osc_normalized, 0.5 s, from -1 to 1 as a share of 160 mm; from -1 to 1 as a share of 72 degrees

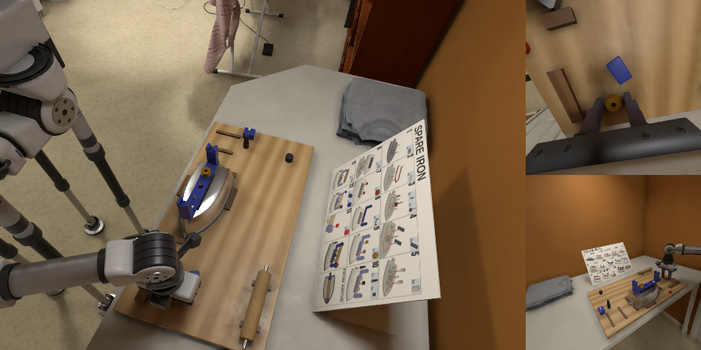R 604 -223 34, 0 0 -100, 100 -1 0, 36. Base. Camera 786 -374 752, -10 59 -80, 96 27 7

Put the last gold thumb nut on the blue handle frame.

[0.000, 0.000, 0.000, 0.000, 0.000, 0.003, 0.76, 0.000, 0.000, 0.000]
